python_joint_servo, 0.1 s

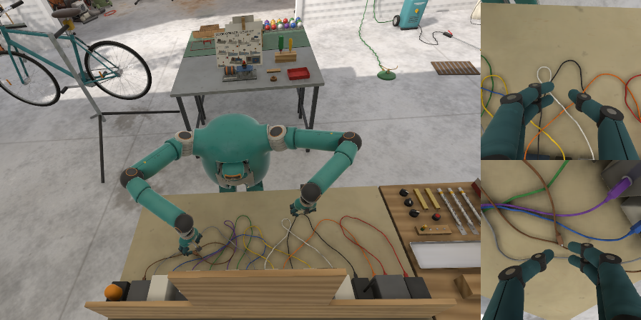R joints 112 59 -94 97 102 -82 102, 498 -186 944, -3 -11 -99, 73 -68 5, 21, tips 0 -19 146, 12 19 147, -12 19 147. L joints 101 92 -79 116 114 -91 -44, 371 310 994, -22 -5 -98, -1 100 -5, 22, tips 0 20 146, 12 -18 147, -12 -19 146. Torso joints 451. Base. Camera 977 144 2038, -67 -8 -74, -1 100 -10
right.servo_j([1.954, 1.038, -1.635, 1.693, 1.778, -1.433, 1.779])
right.gripper.move(0.021)
right.move_thumb(0.000, -0.019, 0.146)
right.move_index(0.012, 0.019, 0.147)
right.move_middle(-0.012, 0.019, 0.147)
left.servo_j([1.769, 1.598, -1.382, 2.022, 1.998, -1.595, -0.768])
left.gripper.move(0.022)
left.move_thumb(0.000, 0.020, 0.146)
left.move_index(0.012, -0.018, 0.147)
left.move_middle(-0.012, -0.019, 0.146)
torso.move(0.451)
base.move(0.000, 0.000, 0.000)

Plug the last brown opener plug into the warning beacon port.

right.servo_j([1.909, 1.065, -1.630, 1.745, 1.720, -1.359, 1.712])
left.servo_j([1.770, 1.597, -1.382, 2.022, 1.998, -1.596, -0.766])
left.move_middle(-0.012, -0.018, 0.147)
